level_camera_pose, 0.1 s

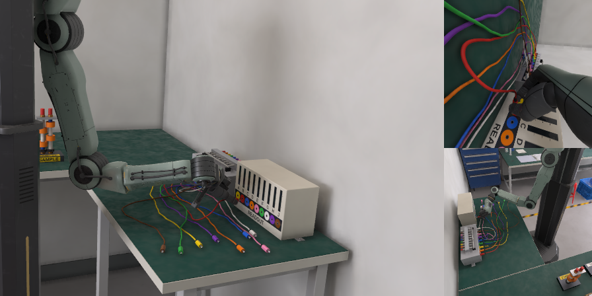R 81 612 1677, 72 59 37, -46 1 89, 0, tips 24 43 149, 21 70 150, 8 54 75, -14 52 66. Base. Camera 663, 2 26 97, 100 -8 0
R520653669572559537454501589000t500500500i500500500m500500500r500500500 B500500500

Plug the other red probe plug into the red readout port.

Rt500514495i502487495m500500501r500500501
